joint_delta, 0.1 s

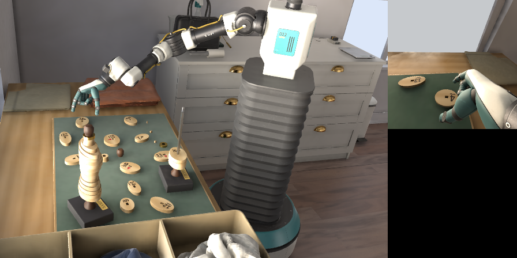R joints -5 64 70 31 -38 98, 413 -744 67, 50 6 -86, 10 -100 -1, 58, tips 15 -3 125, 15 96 126, 7 43 74, -10 40 66, -21 39 59. Torso joints 310. Base. Camera 1768 -70 822, -87 -14 -47, -22 97 11

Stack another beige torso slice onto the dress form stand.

R517488474503509474501t501499499i500501500m500500500r500500500l500500500 B500500500
